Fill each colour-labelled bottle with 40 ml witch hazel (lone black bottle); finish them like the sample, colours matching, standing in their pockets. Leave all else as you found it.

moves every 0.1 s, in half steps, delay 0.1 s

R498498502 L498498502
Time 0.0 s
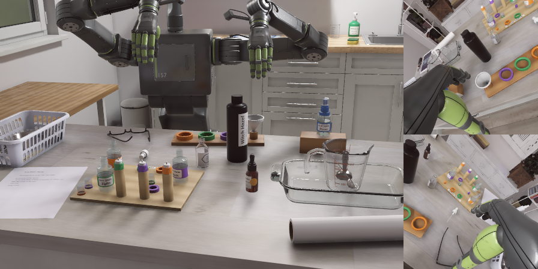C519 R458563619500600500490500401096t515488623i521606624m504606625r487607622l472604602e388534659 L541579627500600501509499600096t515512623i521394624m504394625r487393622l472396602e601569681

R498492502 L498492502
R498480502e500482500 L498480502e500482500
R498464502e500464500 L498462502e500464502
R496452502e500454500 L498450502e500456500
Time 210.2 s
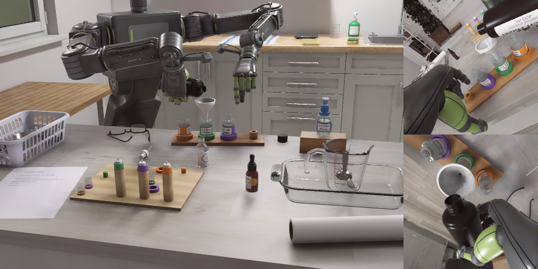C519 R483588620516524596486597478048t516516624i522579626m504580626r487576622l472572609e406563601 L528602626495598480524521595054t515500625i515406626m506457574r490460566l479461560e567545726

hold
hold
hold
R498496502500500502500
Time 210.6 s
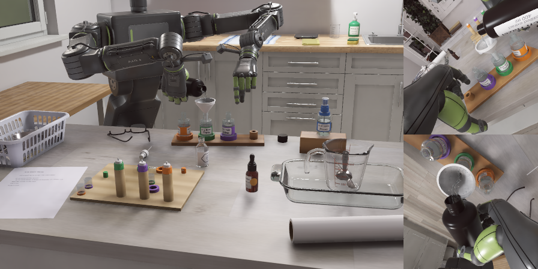C519 R483588620516524596486597479048t516516624i522579626m504580626r487576622l472572609e406563602 L528602626495598480524521595054t515500625i515406626m506457574r490460566l479461560e567545726

hold
hold
R496496500502500500500
hold
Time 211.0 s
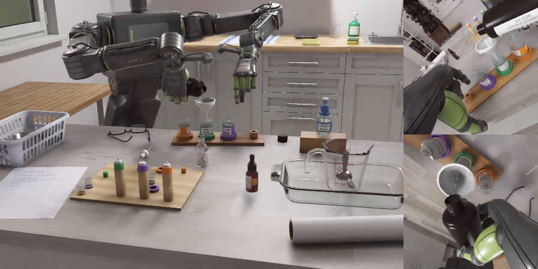C519 R483588620516524596485597479048t516516624i522579626m504580626r487576622l472572609e407563602 L528602626495598480524521595054t515500625i515406626m506457574r490460566l479461560e567545726

hold
hold
hold
hold
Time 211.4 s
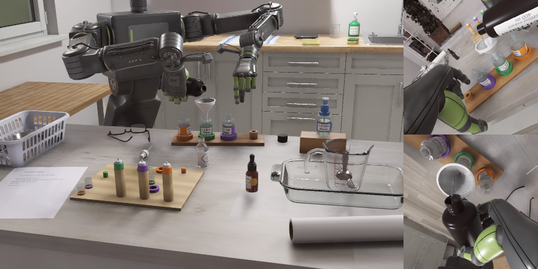C519 R483587620516523596485597480048t516516624i522579626m504580626r487576622l472572609e406563602 L528602626495598480524521595054t515500625i515406626m506457574r490460566l479461560e567545726

hold
hold
hold
hold
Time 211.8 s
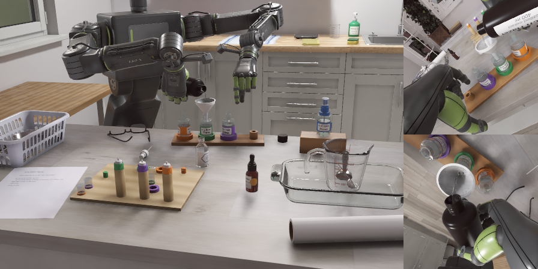C519 R483587620516523596485597480048t516516624i522579626m504580626r487576622l472572609e406563602 L528602626495598480524521595054t515500625i515406626m506457574r490460566l479461560e567545726

hold
hold
hold
hold
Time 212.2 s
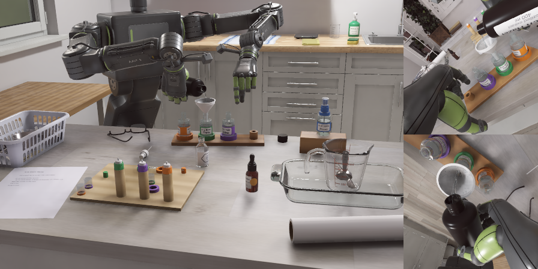C519 R483587620516523596485597480048t516516624i522579626m504580626r487576622l472572609e406563602 L528602626495598480524521595054t515500625i515406626m506457574r490460566l479461560e567545726

R498496502500500502500
hold
hold
R498498500
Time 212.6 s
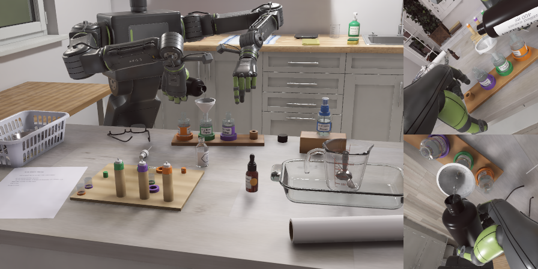C519 R483587620516523596485597480048t516516624i522579626m504580626r487576622l472572609e407563602 L528602626495598480524521595054t515500625i515406626m506457574r490460566l479461560e567545726

hold
hold
hold
hold
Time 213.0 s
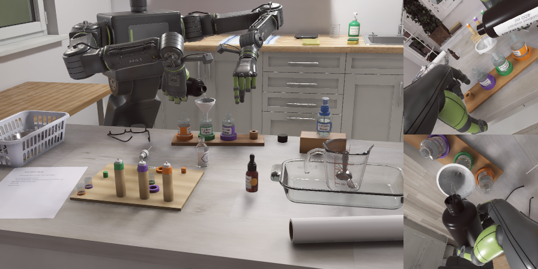C519 R483587620516523596484597480048t516516624i522579626m504580626r487576622l472572609e407563602 L528602626495598480524521595054t515500625i515406626m506457574r490460566l479461560e567545726

hold
hold
hold
hold
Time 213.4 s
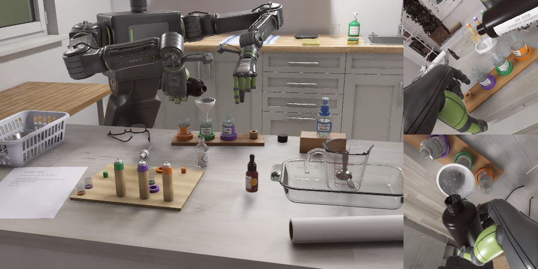C519 R483587620516523596485597480048t516516624i522579626m504580626r487576622l472572609e407563602 L528602626495598480524521595054t515500625i515406626m506457574r490460566l479461560e567545726

hold
hold
hold
hold
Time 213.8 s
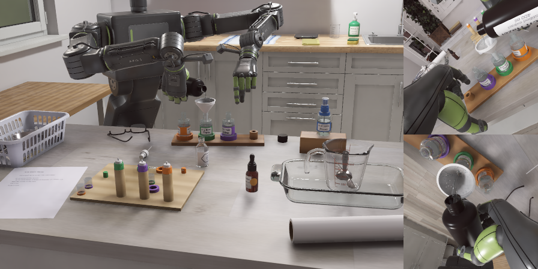C519 R483587620516523596485597480048t516516624i522579626m504580626r487576622l472572609e407563602 L528602626495598480524521595054t515500625i515406626m506457574r490460566l479461560e567545726

hold
hold
hold
hold
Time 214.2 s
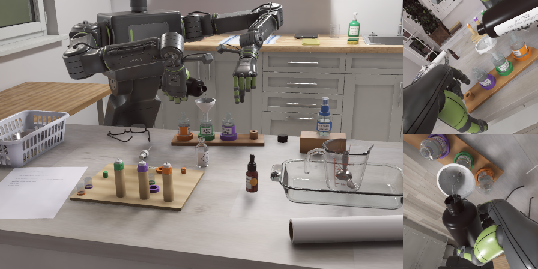C519 R483587620516523596485597480048t516516624i522579626m504580626r487576622l472572609e407563602 L528602626495598480524521595054t515500625i515406626m506457574r490460566l479461560e567545726

hold
hold
hold
hold
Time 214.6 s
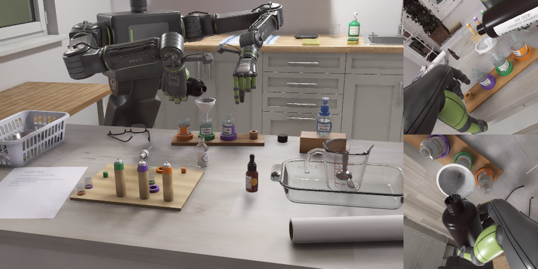C519 R483587620516523596485597480048t516516624i522579626m504580626r487576622l472572609e407563602 L528602626495598480524521595054t515500625i515406626m506457574r490460566l479461560e567545726

hold
hold
hold
hold
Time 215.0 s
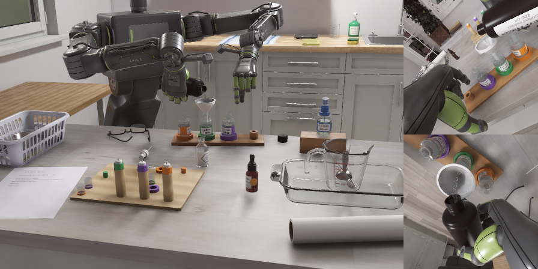C519 R483587620516523596485597480048t516516624i522579626m504580626r487576622l472572609e407563602 L528602626495598480524521595054t515500625i515406626m506457574r490460566l479461560e567545726

hold
hold
hold
hold
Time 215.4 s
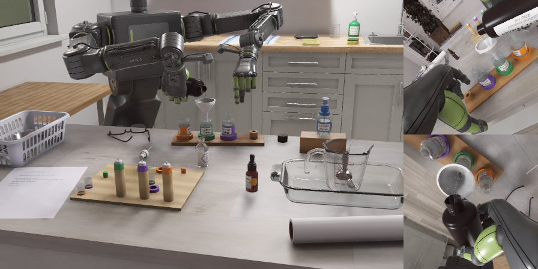C519 R483587620516523596485597480048t516516624i522579626m504580626r487576622l472572609e407563602 L528602626495598480524521595054t515500625i515406626m506457574r490460566l479461560e567545726

hold
hold
hold
hold
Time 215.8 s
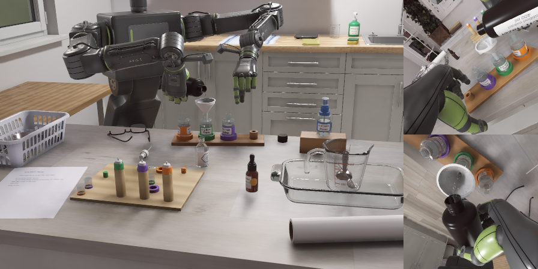C519 R483587620516523596485597480048t516516624i522579626m504580626r487576622l472572609e407563602 L528602626495598480524521595054t515500625i515406626m506457574r490460566l479461560e567545726

hold
hold
R496500502498500496500
R496504502493500491500
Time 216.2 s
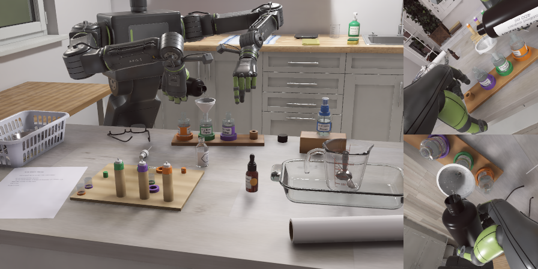C519 R483587620516523596485597480048t516516624i522579625m504580626r487576622l472572609e407563602 L528602626495598480524521595054t515500625i515406626m506457574r490460566l479461560e567545726

R496506502489500489500
R496504502487500490500
R496502502489500489500e484496498
R496502500491500491500
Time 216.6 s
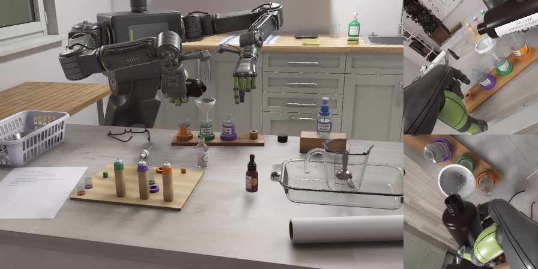C519 R483589620518529594491596472048t516516624i522579625m504580626r487576622l472572609e404564601 L528602626495598480524521595054t515500625i515406626m506457574r490460566l479461560e567545726

hold
hold
hold
hold
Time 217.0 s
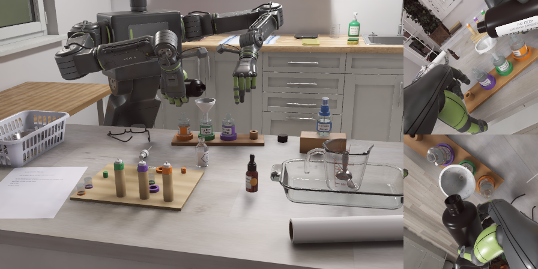C519 R483590620519532593495595468048t516516624i522579625m504580626r487576622l472572609e401563601 L528603626495598480524521595054t515500625i515406626m506457574r490460566l479461560e567545726

hold
hold
hold
hold
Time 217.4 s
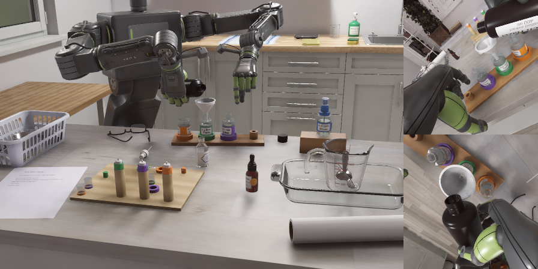C519 R483590620519532593495595468048t516516624i522579625m504580626r487576622l472572609e401563601 L528603626495598480524521595054t515500625i515406626m506457574r490460566l479461560e567545726

hold
hold
hold
hold
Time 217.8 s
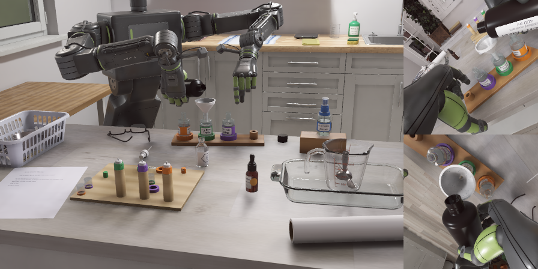C519 R483590620519532593495595468048t516516624i522579625m504580626r487576622l472572609e401563601 L528602626495598480524521595054t515500625i515406626m506457574r490460566l479461560e567545726

hold
hold
hold
hold
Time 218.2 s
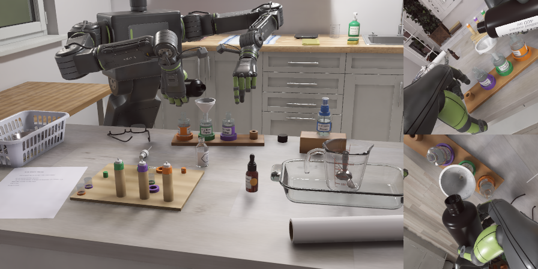C519 R483590620519532593495595468048t516516624i522579625m504580626r487576622l472572609e401563601 L528602626495598480524521595054t515500625i515406626m506457574r490460566l479461560e567545726

R486496500496500497500 L492488499502500498500
R471492495491500493500 L485476492503500494500
R446488486486500488500 L472460483505500489500
R425486481482500482500 L459448475506498485500
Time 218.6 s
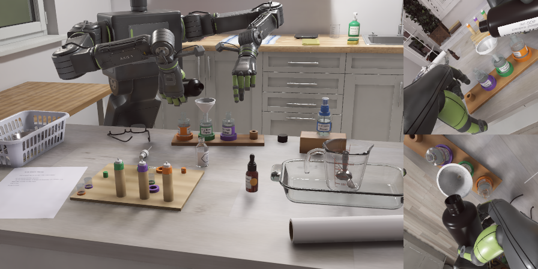C519 R481590620520535592497594465048t516516624i522579625m504580626r487576622l472572609e398563601 L527600625497598481524519595054t515500625i515406626m506457574r490460566l479461560e566543724

R415486478477500479500 L450444468508498483500
R413484478475500479500 L445448460508498481500
R413484478475500479500e394488525 L434468452508498481500e451450409
R415484478477498479500 L423484443508498481500e437456395
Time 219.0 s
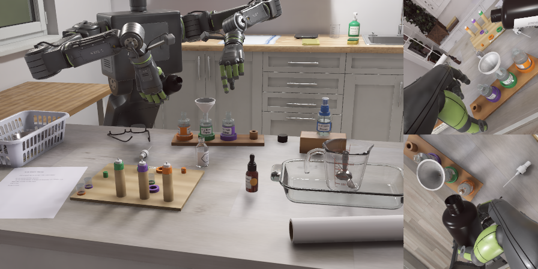C519 R464587615526546585510586450048t516516624i522579625m504580626r487576622l472572609e376562603 L518590618509599487525511596054t515500625i515406626m506457574r490460566l479461560e561534711

R417484480477498481500 L425498445506498483500e434470401
R423484481480500482500 L434506454506500483500
R444490489484500486500 L456510469504500487500
R465492494491500491500 L474504483501500494500
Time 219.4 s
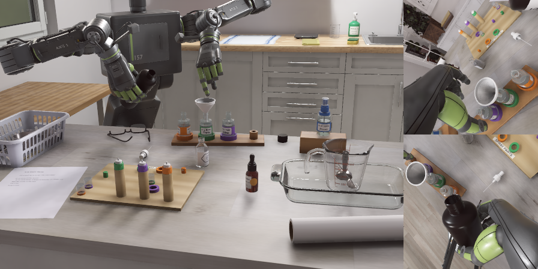C519 R446585610533556576523573436048t516516624i522579625m504580626r487576622l472572609e354560612 L503589606522597493525501597054t515500625i515406626m506457574r490460566l479461560e547527690

R486494500496500497500 L491502495500500498500
hold
hold
hold
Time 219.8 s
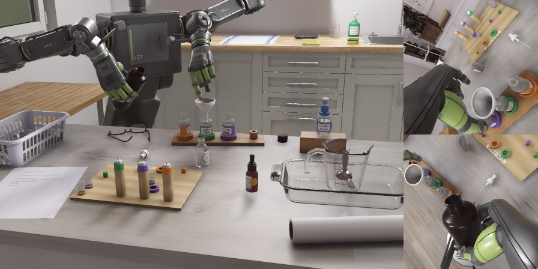C519 R441584609536558573526569432048t516516624i522579625m504580626r487576622l472572609e348560616 L500590604525597494525499597054t515500625i515406626m506457574r490460566l479461560e543527686

hold
hold
R502496504
L503496506
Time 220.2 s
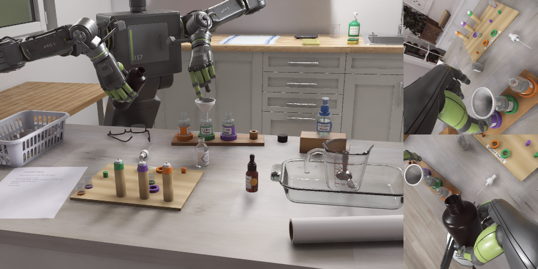C519 R441584608536558573526569432048t516516624i522579625m504580626r487576622l472572609e348560616 L500590604525597494525500597054t515500625i515406626m506457574r490460566l479461560e543527686

R502498504
R500498504 L502498504
hold
hold
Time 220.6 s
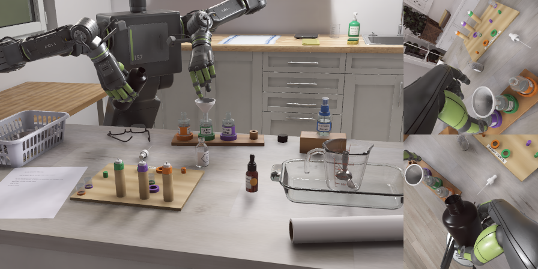C519 R442584609536558573526569432048t516516624i522579625m504580626r487576622l472572609e348560615 L500590604525597494525500597054t515500625i515406626m506457574r490460566l479461560e544527686

hold
hold
hold
hold
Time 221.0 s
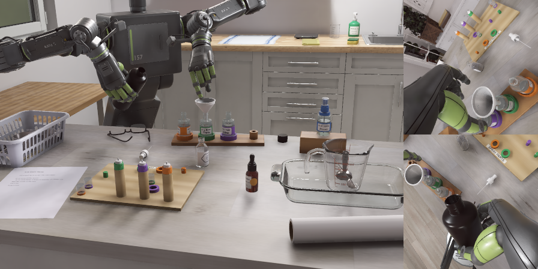C519 R441584609536558573526569432048t516516624i522579625m504580626r487576622l472572609e348560616 L500590604525597494525500597054t515500625i515406626m506457574r490460566l479461560e544527686

hold
hold
hold
hold
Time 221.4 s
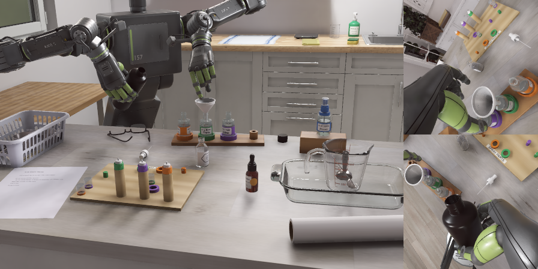C519 R441584609536558573526569432048t516516624i522579625m504580626r487576622l472572609e348560616 L500590604525597494525500597054t515500625i515406626m506457574r490460566l479461560e544527686

hold
hold
hold
hold
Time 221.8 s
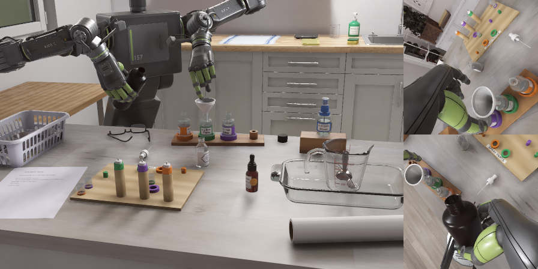C519 R441584609536558573526569432048t516516624i522579625m504580626r487576622l472572609e348560616 L500590604525597494525500597054t515500625i515406626m506457574r490460566l479461560e544527686

hold
hold
hold
hold
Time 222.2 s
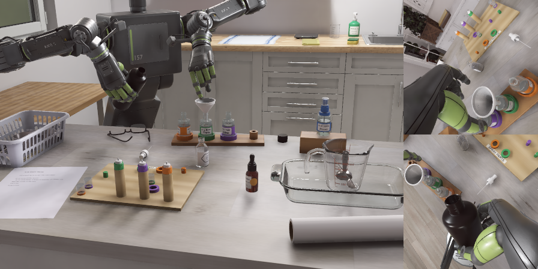C519 R441584609536558573526569432048t516516624i522579625m504580626r487576622l472572609e348560616 L500590604525597494525500597054t515500625i515406626m506457574r490460566l479461560e544527686

hold
L502510504
L502524502
L502530502
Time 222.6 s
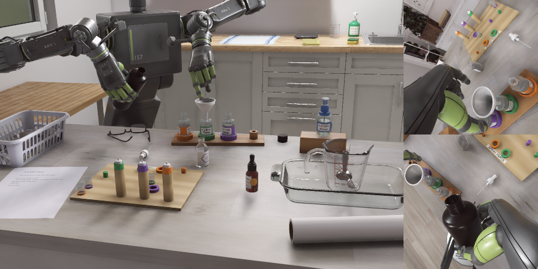C519 R441584609536558573526569432048t516516624i522579625m504580626r487576622l472572609e348560616 L500591604525597494525500597054t515500625i515406626m506457574r490460566l479461560e544527686

L500528502
L500516504
L500504504
R500496504
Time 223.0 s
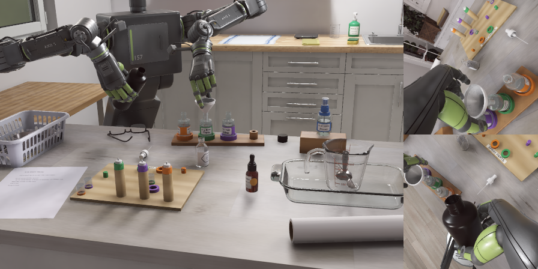C519 R441584609536558573526569432048t516516624i522579625m504580626r487576622l472572609e348560616 L500597604525597494525499597054t515500625i515406626m506457574r490460566l479461560e544530685

hold
Lt500496500i500503500
hold
L500498502500498500500t499496500i500503500
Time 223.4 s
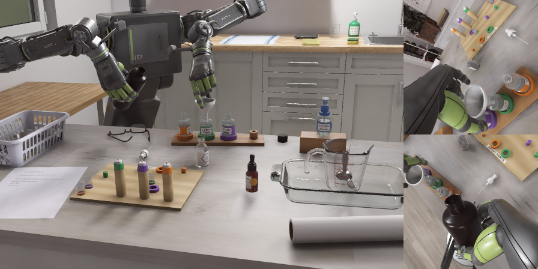C519 R441584609536558573526569432048t516516624i522579625m504580626r487576622l472572609e348560616 L500597604525597494525500597053t515500625i515407626m506457574r490460566l479461560e544530685

Lt499496500i500503500
Lt500496500i500503500
L500496504498498500500t500496500i500503500
Lt500496500i500503500
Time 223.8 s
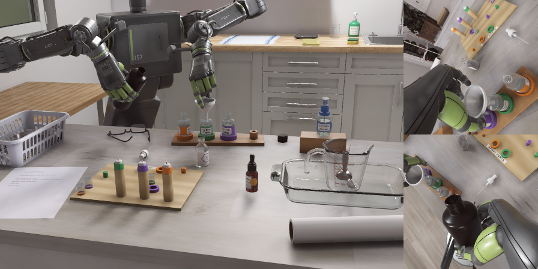C519 R441584609536558573526569432048t516516624i522579625m504580626r487576622l472572609e348560615 L500597604525597494524499597045t515494625i515411626m506457574r490460566l479461560e544530684

Lt500496500i500504500
hold
L500488502500498500500t500497500i500504500
L500476502t500497500i500504500
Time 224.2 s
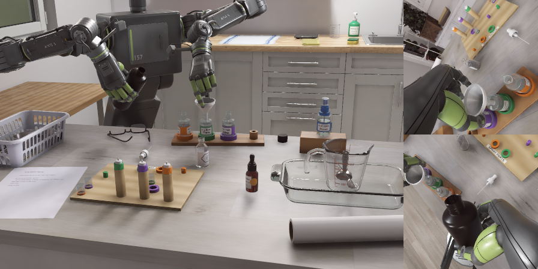C519 R441584609536558573526569432048t516516624i522579625m504580626r487576622l472572609e348560615 L500597604525597494523500597039t515490625i515415626m506457574r490460566l479461560e544530685

L500458504t500501500i500499500e495476507
L499448504t500496500i500504500l500500499e493470509
L478454505t501490499i501509499m500500497r500500498l500500498e486476498
L456470505500502502500t501486499i501514499r500500497l501500497e476484485
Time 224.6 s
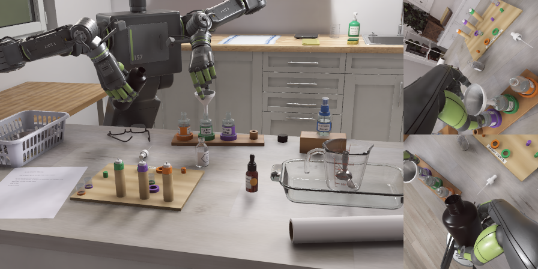C519 R441584609536558573526569432048t516516624i522579625m504580626r487576622l472572609e348560616 L500589604525597494522500597039t515490625i515416626m506457574r490460566l479461560e543526686

L440488503m500500497r500500497e469490476
L438500504500502502500t501485498i501515498m500500497r500500497l501500497e468498472
L450504504500502502500m500500497r500500497e475498479
L470504506500502502500m500500497r500500497l500500498
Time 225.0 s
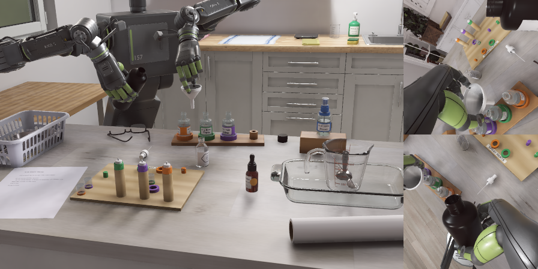C519 R441584609536558573526569432048t516516624i522579625m504580626r487576622l472572609e348560616 L488586604524597494524500597036t515488624i515418625m506457570r490460562l479461556e537523682

L487500506m500500497r500500497l500500498
hold
Lm500500497r500499498l500499498
hold
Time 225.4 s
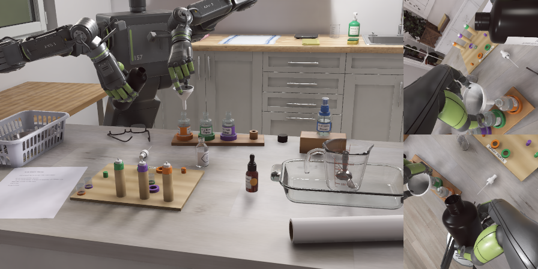C519 R442584609536558573526569432048t516516624i522579625m504580626r487576622l472572609e348560615 L484586604523597494525500597036t515488624i515418625m506457566r491461559l479461554e535523680

hold
L501502506498500502500m500499498r499499499l500499499
L499506510496500502500
L497506510494500503500
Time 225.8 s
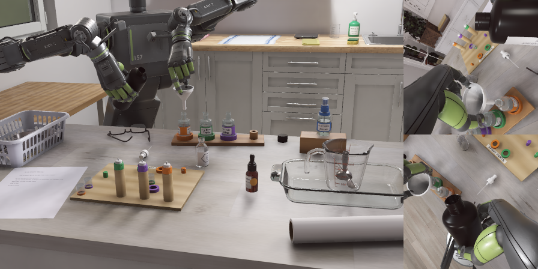C519 R441584609536558573526569432048t516516624i522579625m504580626r487576622l472572609e348560615 L484586604523597494525500597036t515488624i515418625m506457564r491460558l479460553e536523680

L497504510494500503500t500485499m500499500r500499499l500499499
L499504508
hold
L500502502t500484498r500499499
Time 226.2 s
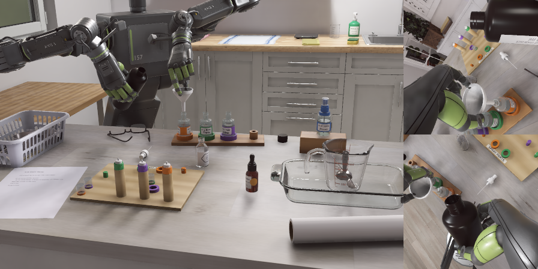C519 R442584609536558573526569432048t516516624i522579625m504580626r487576622l472572609e348560615 L483588606521597491524504597036t515488624i515418625m506455563r490459557l478459552e537524681

L500504502
L500506504
L500508504
L500510504
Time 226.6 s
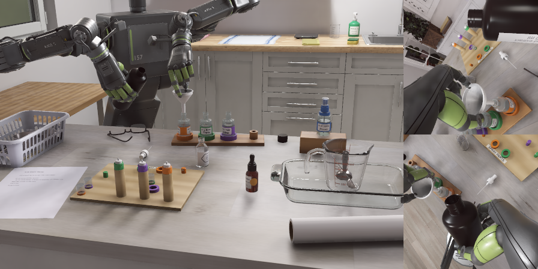C519 R441584609536558573526569432048t516516624i522579625m504580626r487576622l472572609e348560615 L483589606521597491524504597036t515488624i515418625m506455563r490458556l478458551e537525681

L500510504
L500510504
L500510504
L500508502
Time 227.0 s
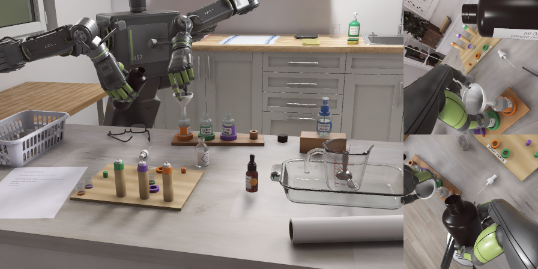C519 R441584609536558573526569432048t516516624i522579625m504580626r487576622l472572609e348560615 L483592606521597491524504597036t514488624i515418625m506455563r490458556l478458551e537526680

L500508502
L500508504
L500510504
L502510502
